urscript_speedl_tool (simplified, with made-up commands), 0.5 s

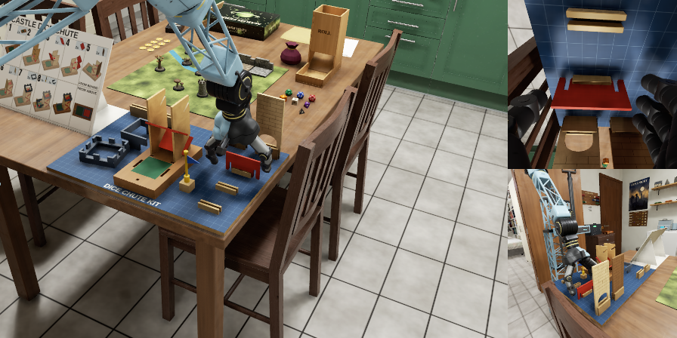R 4 784 1188, 13 94 32, -90 -2 44, 119, tips 0 -72 176, 30 71 178, 0 70 178, -30 71 178. Base. Camera 855, 3 57 82, 100 -5 0

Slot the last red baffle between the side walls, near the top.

speedl(in_tool([0.000, 0.001, 0.009, 0.00, 0.00, 0.00]), a=5)
rq_move(64)
set_thumb([0.000, 0.009, 0.001])
set_index([0.000, 0.000, 0.000])
set_middle([0.000, -0.017, 0.001])
set_ring([0.000, 0.000, 0.000])
set_base([0.000, 0.000, 0.000])
